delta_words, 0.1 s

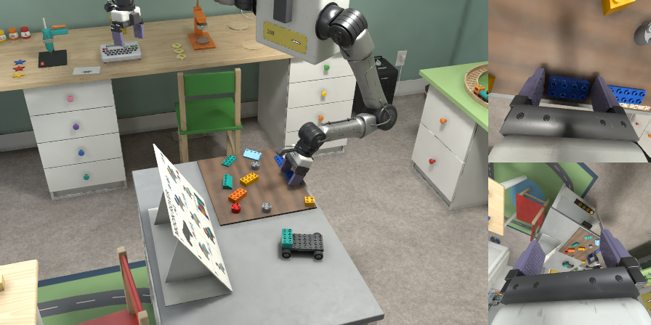R -396 769 1778, 3 99 -11, 52 8 85, 94. L 180 1174 1521, -39 91 -12, -30 0 96, 77. Base. Camera 1206, 1 59 81, 100 -1 0

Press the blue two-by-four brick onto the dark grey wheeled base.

L close 40 B500500500
